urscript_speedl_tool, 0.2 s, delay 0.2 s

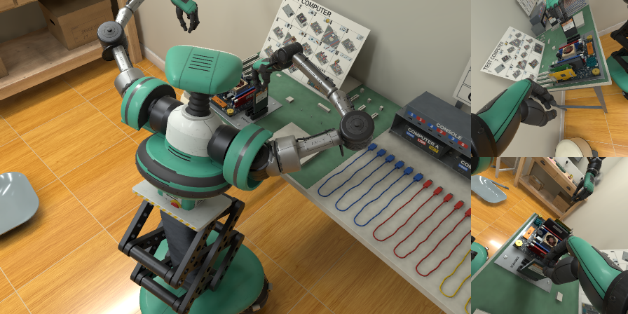R 82 968 1219, -2 100 2, -66 -3 76, 2, tips 14 37 124, 23 53 126, 6 54 125, -10 43 56, -22 42 51. L -200 941 1565, 0 100 1, -94 -1 34, 6, tips 15 -37 125, 23 -57 126, 6 -57 125, -10 -40 66, -21 -39 60. Base. Camera 1964, -1 74 67, 100 1 0

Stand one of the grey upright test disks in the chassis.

speedl(in_tool([0.000, 0.000, 0.000, 0.00, 0.00, 0.00]), a=5) # right
rq_move(255) # right
set_thumb([0.000, 0.000, 0.000]) # right
set_index([0.005, 0.000, 0.004]) # right
set_middle([0.002, 0.004, 0.008]) # right
set_ring([0.000, 0.000, 0.000]) # right
set_little([0.000, 0.000, 0.000]) # right
speedl(in_tool([0.000, 0.000, 0.000, 0.00, 0.00, 0.00]), a=5) # left
rq_move(240) # left
set_thumb([0.000, 0.000, 0.000]) # left
set_index([0.000, 0.000, 0.000]) # left
set_middle([0.000, 0.000, 0.000]) # left
set_ring([0.000, 0.000, 0.000]) # left
set_little([0.000, 0.000, 0.000]) # left
set_base([0.000, 0.000, 0.00])
